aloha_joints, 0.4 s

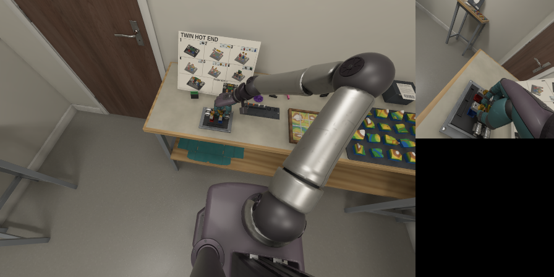R joints 24 58 41 96 9 31 -94, 521 169 84, 0 4 -100, 7 100 4, 7, tips 16 31 124, 15 61 125, 7 44 74, -10 41 66, -21 39 59. Torso joints 774. Base. Camera 7 163 791, 46 7 -88, 14 -99 0
[0.416, 1.008, 0.724, 1.668, 0.164, 0.549, -1.637, 0.07, 0.016, 0.031, 0.124, 0.015, 0.061, 0.125, 0.007, 0.044, 0.074, -0.010, 0.041, 0.066, -0.021, 0.039, 0.059, 0.774, 0.000, 0.000, 0.000]

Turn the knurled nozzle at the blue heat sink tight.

[0.416, 1.007, 0.724, 1.668, 0.164, 0.548, -1.637, 0.03, 0.002, 0.035, 0.124, 0.028, 0.058, 0.125, 0.006, 0.044, 0.073, -0.010, 0.041, 0.066, -0.021, 0.039, 0.059, 0.774, 0.000, 0.000, 0.000]
